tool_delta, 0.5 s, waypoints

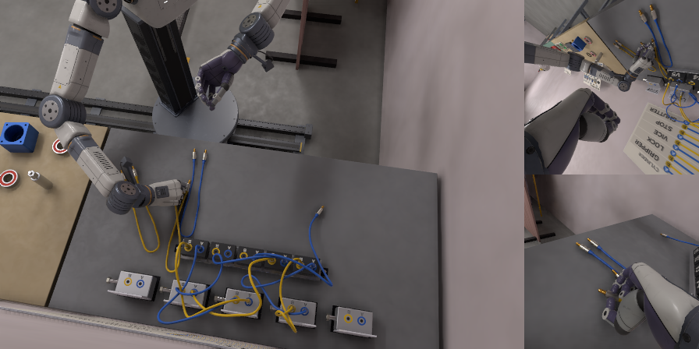R -296 1190 443, -2 96 28, 98 -4 20, 1, tips 18 35 104, 19 57 107, 6 44 70, -10 40 62, -21 39 57. L -135 852 552, -16 -4 -99, 85 -51 -12, 0, tips 14 -46 122, 22 -51 126, 4 -49 125, -13 -51 122, -28 -53 109. Base. Camera 1184, -1 92 38, 100 1 0

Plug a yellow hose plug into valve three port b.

R502501494500501500500t501513494i503486492m500500494r500500496l500501496 L500500500500500500501t504479489i497516493m501505497r500499500l500500500 B501501500
